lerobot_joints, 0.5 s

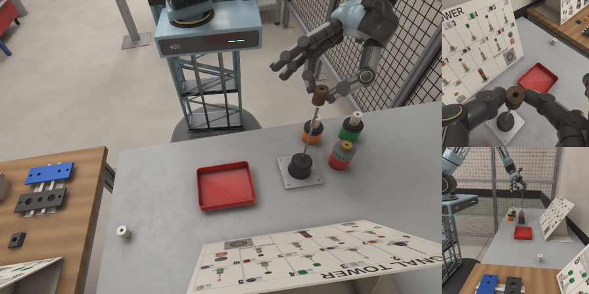R joints -23 27 38 115 -66 80 -134, 548 313 318, 54 -54 -64, -66 -74 7, 20, tips 0 -23 176, 30 99 175, 0 20 178, -30 94 176. Torso joints 486. Camera 941 136 664, -60 -8 -80, 1 100 -10
{"j1.pos": -22.7, "j2.pos": 27.3, "j3.pos": 38.2, "j4.pos": 115.2, "j5.pos": -65.9, "j6.pos": 79.5, "j7.pos": -134.1, "grip.pos": 13, "thumb_x.pos": 0.0, "thumb_y.pos": -23.4, "thumb_z.pos": 175.7, "index_x.pos": 30.3, "index_y.pos": 99.4, "index_z.pos": 174.8, "middle_x.pos": 0.0, "middle_y.pos": 19.6, "middle_z.pos": 178.2, "ring_x.pos": -30.3, "ring_y.pos": 94.2, "ring_z.pos": 175.8, "t1.pos": 485.6}

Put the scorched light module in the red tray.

{"j1.pos": -17.6, "j2.pos": 25.4, "j3.pos": 34.8, "j4.pos": 126.7, "j5.pos": -72.1, "j6.pos": 70.4, "j7.pos": -128.2, "grip.pos": 3, "thumb_x.pos": 0.0, "thumb_y.pos": -14.0, "thumb_z.pos": 172.7, "index_x.pos": 30.3, "index_y.pos": 99.2, "index_z.pos": 175.0, "middle_x.pos": 0.0, "middle_y.pos": 3.8, "middle_z.pos": 172.3, "ring_x.pos": -30.3, "ring_y.pos": 94.3, "ring_z.pos": 175.7, "t1.pos": 485.6}
